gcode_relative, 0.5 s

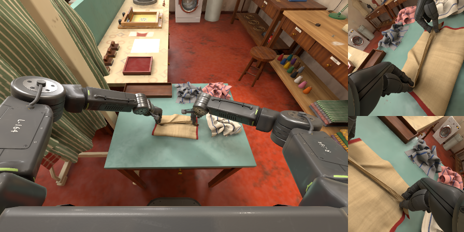R 527 -106 819, -32 0 -95, 95 0 -32, 0, tips 14 35 105, 21 43 106, 5 41 106, -9 36 47, -18 35 42. L 530 89 822, -22 3 -98, -85 49 21, 0, tips 13 -35 106, 22 -41 105, 7 -42 107, -9 -36 47, -18 -35 43. Base. Head 0 54. Camera 128 0 1441, 58 0 -82, 0 -100 0

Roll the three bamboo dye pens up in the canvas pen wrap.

T1 G91 G1 X0.8 Y0.7 Z-1.6
T1 M100 (thumb) -0.1 -4.9 1.6
T1 M100 (index) 0.4 2.6 0.4
T1 M100 (middle) -0.3 2.8 1.1
T1 M100 (ring) 0.1 -0.6 1.6
T2 G91 G1 X0.4 Y-1.1 Z-0.6 A0.0 B0.0 C0.0 S0.2
T2 M100 (thumb) -0.2 4.8 1.6
T2 M100 (index) 0.6 -3.4 0.6
T2 M100 (middle) 0.2 -3.2 0.2
T2 M100 (ring) 0.2 0.7 1.8
